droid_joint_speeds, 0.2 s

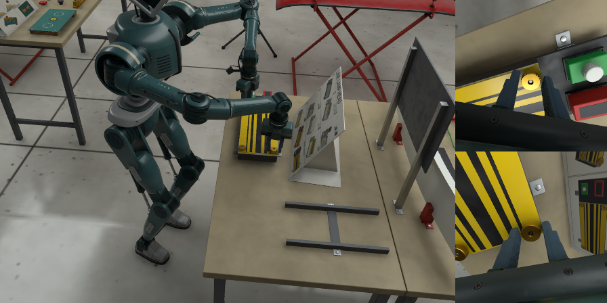R joints 83 8 -91 53 -94 84 -58, 581 -58 70, -1 1 -100, 98 21 -1, 32. L joints 94 51 -110 121 -97 74 58, 374 191 70, 1 0 -100, 23 97 0, 32. Torso joints 428. Base. Camera 858 -1243 1092, -28 70 -66, 92 39 3

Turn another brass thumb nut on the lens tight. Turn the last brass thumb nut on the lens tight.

[0.00, 0.01, -0.02, 0.02, 0.03, -0.04, -2.20, 0.71, -0.02, -0.01, 0.00, -0.02, 0.02, 0.00, 2.19, 0.71, 0.003, 0.000, 0.000, 0.00]
